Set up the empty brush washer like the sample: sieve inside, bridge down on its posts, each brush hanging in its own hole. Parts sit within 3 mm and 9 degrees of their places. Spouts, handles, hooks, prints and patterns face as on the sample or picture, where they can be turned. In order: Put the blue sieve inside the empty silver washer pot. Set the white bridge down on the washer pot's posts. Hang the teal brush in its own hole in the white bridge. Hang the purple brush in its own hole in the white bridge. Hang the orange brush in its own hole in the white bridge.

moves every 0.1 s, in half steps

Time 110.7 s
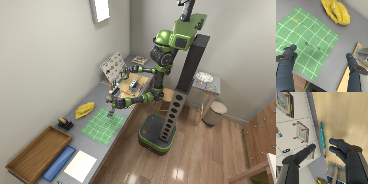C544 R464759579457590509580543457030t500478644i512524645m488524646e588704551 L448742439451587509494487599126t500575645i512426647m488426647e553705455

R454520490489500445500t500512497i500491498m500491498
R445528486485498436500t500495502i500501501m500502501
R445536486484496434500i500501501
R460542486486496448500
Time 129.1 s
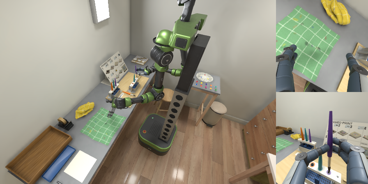C544 R506719553400509502501491600007t500509635i512534647m488532647e636696529 L448742439451587509494487599126t500575645i512426647m488426647e553705455

R492530512480508521500
R497526505
R500516500
hold
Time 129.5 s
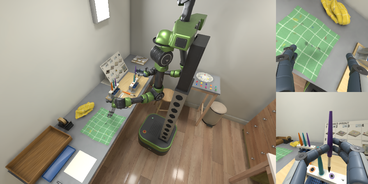C544 R505723554400500505505500600007t500509635i512534647m488532647e634697530 L448742439451587509494487599126t500575645i512426647m488426647e553705455

hold
hold
R505514503506500501500
R507528504513500502500
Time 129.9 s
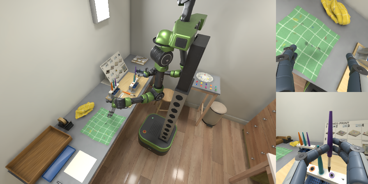C544 R505724554400500505505498600007t500509635i512534647m488532647e634697531 L448742439451587509494487599126t500575645i512426647m488426647e553705455

R507540504
R506548501
R504560500
R502570501
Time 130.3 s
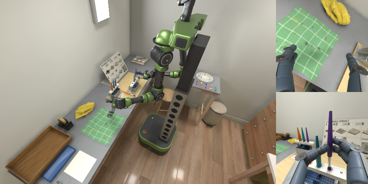C544 R506732555400499505505494600007t500509635i512534647m488533647e632698531 L448742439451587509494487599126t500575645i512426647m488426647e553705455

R502572501
R502568501
R502554501
R502538501
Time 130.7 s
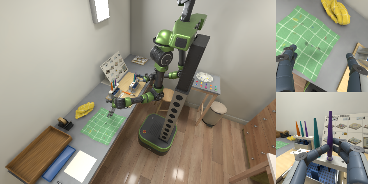C544 R505743555400499505505494600007t500509635i512534647m488533647e628700533 L448742439451587509494487599126t500575645i512426647m488426647e553705455

R503522499
hold
hold
hold
Rt500493505i500508500m500507500
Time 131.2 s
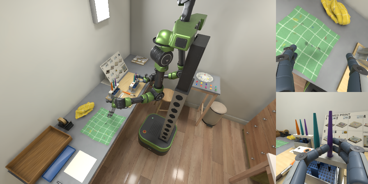C544 R505745555400499505505494600007t500509635i512534647m488533647e627700534 L448742439451587509494487599126t500575645i512426647m488426647e553705455

Rt500489507i500509500m500509500
Rt500488507i500510500m500510500
Rt500495503i500506500
Rt500502499i500501499m500502499
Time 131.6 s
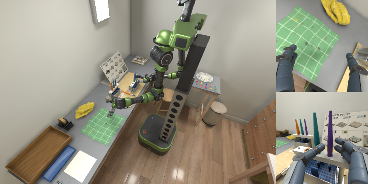C544 R506745555400499505505494600026t500499641i512543647m488542648e627700534 L448742439451587509494487599126t500575645i512426647m488426647e553705455

Rt500505497i500498499m500499499
hold
hold
hold
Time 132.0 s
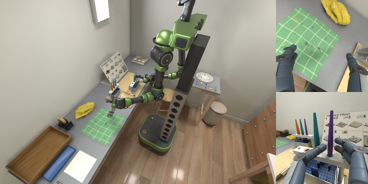C544 R506745555400499505505494600021t500503639i512541646m488541647e627700534 L448742439451587509494487599126t500575645i512426647m488426647e553705455

hold
hold
R519500498t500468507i500492500m500492500 L507500517499504497500t500492500i500509500m500509500
R539500497t500460507i500500501m500501500 L517502538497508496500t500488500i500512500m500512500
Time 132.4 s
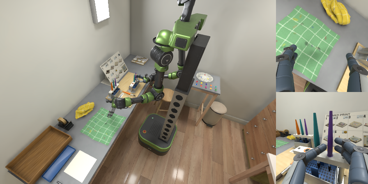C544 R506745555400499505505494600024t500499640i512540646m488540647e628700533 L448742440451587509495487599126t500574646i512428647m488428647e553705455

R561500495502504496500i500501500m500501500 L528504568496514494500t500488500i500511500m500511500
R573498492501510489500t500475501 L540506594496518491500t500489499i500511499m500511499
R567496496501518471500 L548508614495522488500t500489500i500511500m500511500
R556490504501526453500t500493500 L552508624496526487500t500489500i500511500m500511500
